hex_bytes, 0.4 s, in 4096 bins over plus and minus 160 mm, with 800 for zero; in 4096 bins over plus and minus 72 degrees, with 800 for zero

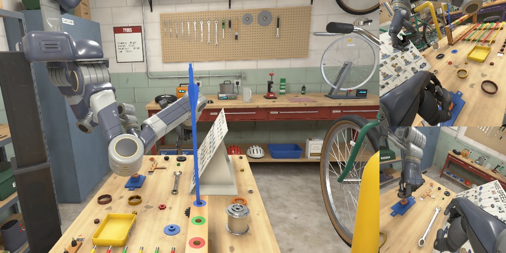R -61 344 995, -26 97 0, -3 0 100, 23, tips 16 21 107, 16 73 108, 6 44 74, -10 40 66, -22 39 60. L -255 424 1067, -19 94 -29, -83 1 56, 17, tips 17 -25 107, 17 -68 108, 6 -45 63, -10 -43 56, -22 -42 51. Base. Camera 1393, -1 26 97, 100 3 0

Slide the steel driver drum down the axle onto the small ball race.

800800800800800800C3180080080080080080080080080080080080080080080073E807A16800800800FC6800800800800800800800800800800800800800800800800800800
